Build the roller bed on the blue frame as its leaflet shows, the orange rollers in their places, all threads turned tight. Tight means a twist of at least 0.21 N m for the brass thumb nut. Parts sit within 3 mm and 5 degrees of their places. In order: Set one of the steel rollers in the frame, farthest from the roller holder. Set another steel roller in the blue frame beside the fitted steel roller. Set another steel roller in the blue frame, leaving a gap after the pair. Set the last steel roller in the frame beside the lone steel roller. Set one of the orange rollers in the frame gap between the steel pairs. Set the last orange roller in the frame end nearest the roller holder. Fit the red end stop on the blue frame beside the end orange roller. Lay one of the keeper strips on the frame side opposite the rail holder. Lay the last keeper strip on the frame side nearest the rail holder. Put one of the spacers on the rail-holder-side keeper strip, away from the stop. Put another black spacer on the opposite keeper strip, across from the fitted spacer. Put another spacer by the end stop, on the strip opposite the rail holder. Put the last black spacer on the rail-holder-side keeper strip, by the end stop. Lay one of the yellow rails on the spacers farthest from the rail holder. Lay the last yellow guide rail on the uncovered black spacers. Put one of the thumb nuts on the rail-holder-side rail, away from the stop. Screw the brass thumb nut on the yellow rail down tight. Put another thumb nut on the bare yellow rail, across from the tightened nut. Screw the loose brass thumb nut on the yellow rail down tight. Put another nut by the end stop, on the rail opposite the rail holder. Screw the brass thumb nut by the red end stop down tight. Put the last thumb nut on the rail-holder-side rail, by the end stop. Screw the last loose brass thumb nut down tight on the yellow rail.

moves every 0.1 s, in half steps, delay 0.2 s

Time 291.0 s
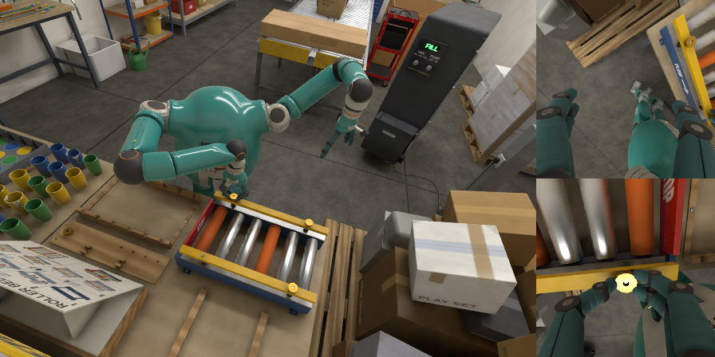C547 R491697401500600500417500556019t500481645i512518646m488515645e424633370 L584649429500600500421500438126t500575645i512426647m488426647e589607502

R497498497499622499500
R499498499500622500500
R499498499500622500500
R499498499499622499500
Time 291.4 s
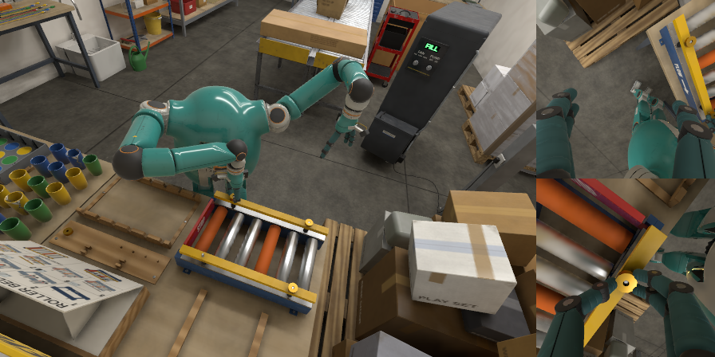C547 R491697401500600500491500600019t500481645i512518646m488515645e424630371 L584649429500600500421500438126t500575645i512426647m488426647e589607502

R499498499497620500500t500520492i500483494m500487495e500472508
R499498499499592499500t500510497i500492498m500494498
R500498500500548500500t500499500i500500501m500500501
Rt500498500i500502500m500502500
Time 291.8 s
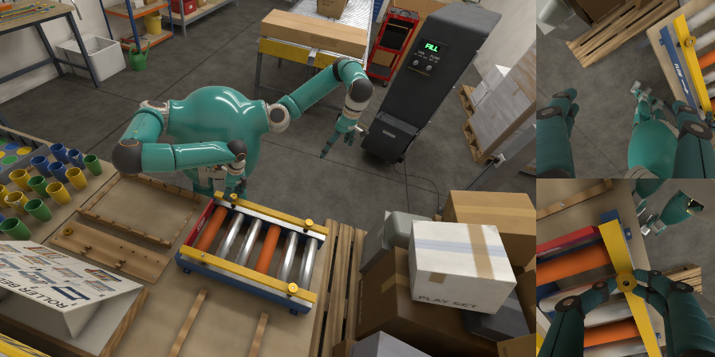C547 R491697400500600500566500575019t500480645i512518646m488516645e424625372 L584649429500600500421500438126t500575645i512426647m488426647e589607502

Rt500498500i500503500m500503500
Rt500497499i500504499m500504499
hold
Rm500503500
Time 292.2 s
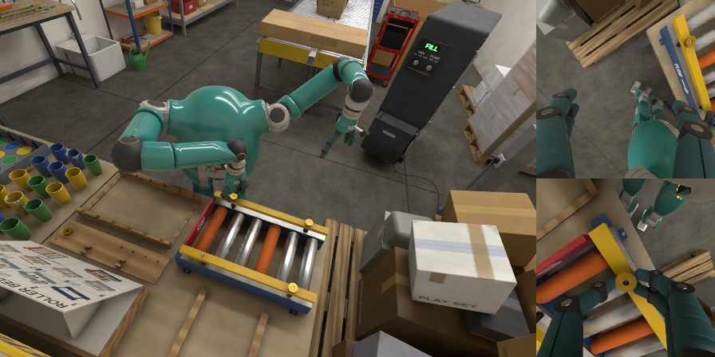C547 R491697400500600501571500570025t500477645i512521646m488519646e424625372 L584649429500600500421500438126t500575645i512426647m488426647e589607502

Rt500499500i500502500m500504500
Rt500499501m500504501
R500500500500502500500t500499501i500502501
R500500500500472500500t500499501m500502501
R500500500500422500500
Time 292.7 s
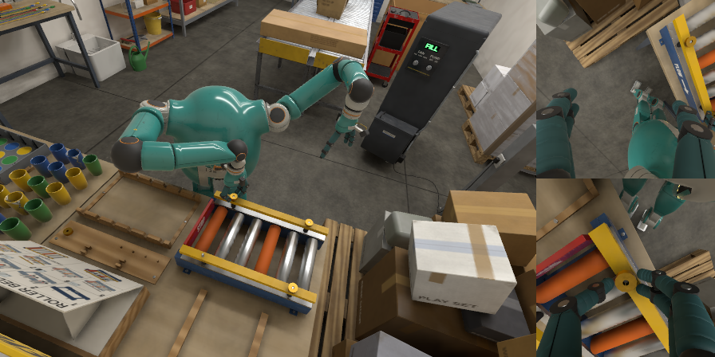C547 R491697400500600500571500570031t500475645i512524646m488523646e424625372 L584649429500600500421500438126t500575645i512426647m488426647e589607502

R500500500500390500500
R500500500501380501500
R500500500501378501500
R500500500501378501500
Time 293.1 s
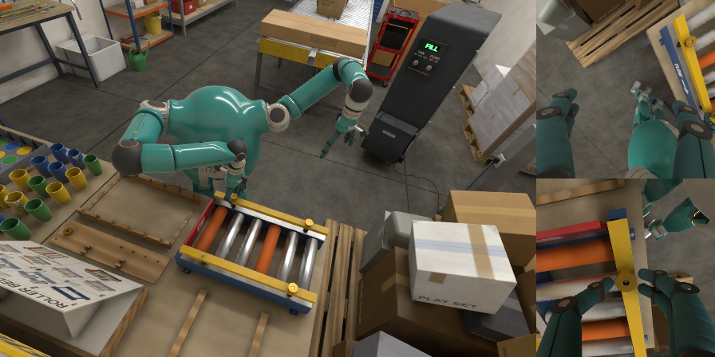C547 R491697400500600500521500598033t500474646i512525647m488524646e424629371 L584649429500600500421500438126t500575645i512426647m488426647e589607502

R500500500501378501500e500512497
R500500500501378501500
R500500500500378500500
R500502503500378500500
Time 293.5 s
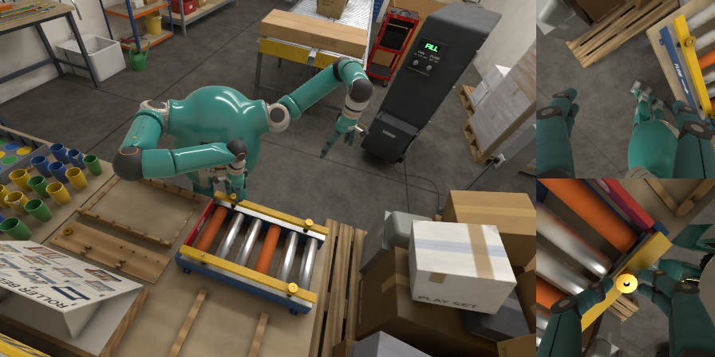C547 R491697400500600500437500577033t500474646i512525647m488524646e424632370 L584649429500600500421500438126t500575645i512426647m488426647e589607502

R500500500501378501500
R500500500501378501500
R500500500501378501500
R500500500501378501500
